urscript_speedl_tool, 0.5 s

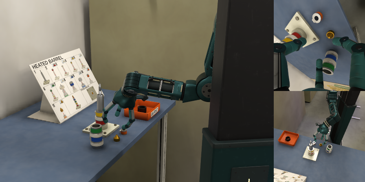R -83 563 1303, -34 91 23, -8 21 -97, 70, tips 0 -43 152, 38 22 152, -38 22 152. Base. Camera 652, 0 32 95, 100 0 0

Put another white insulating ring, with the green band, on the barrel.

speedl(in_tool([-0.034, 0.133, -0.013, -0.25, -0.06, -0.55]), a=5)
rq_move(133)
set_thumb([0.000, 0.000, 0.000])
set_index([0.000, 0.000, 0.000])
set_middle([0.000, 0.000, 0.000])
set_base([0.000, 0.000, 0.000])
